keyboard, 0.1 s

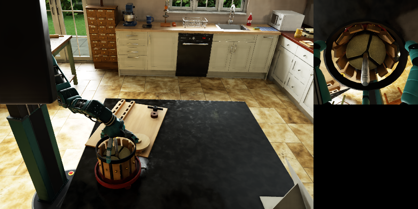R -182 755 826, 0 100 0, -94 0 -34, 148, tips 0 -101 141, 87 50 142, -88 51 142. Base. Camera 952, 1 53 85, 100 -2 0

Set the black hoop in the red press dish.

> f2
